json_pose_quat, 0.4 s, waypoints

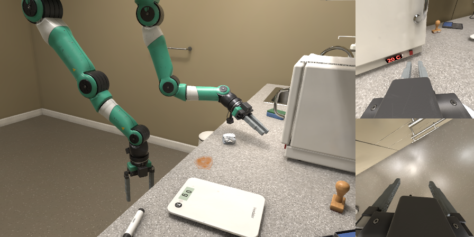R 273 31 747, 0 0 -100, 0 -100 0, 80. L 412 495 975, 89 16 -43, 18 -98 1, 18. Base. Camera 1061 -278 1348, -81 48 -33, 50 87 3
{"right": {"position": [0.273, 0.031, 0.747], "rotation": [0.000, 1.000, 0.000, -0.001], "gripper": 0.080}, "left": {"position": [0.412, 0.495, 0.975], "rotation": [0.044, -0.841, -0.077, -0.534], "gripper": 0.018}, "base": [0.000, 0.000, 0.000]}

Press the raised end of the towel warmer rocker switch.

{"right": {"rotation": [0.000, 1.000, 0.000, 0.000]}, "left": {"position": [0.338, 0.471, 1.037], "rotation": [0.086, -0.759, -0.101, -0.638], "gripper": 0.080}}
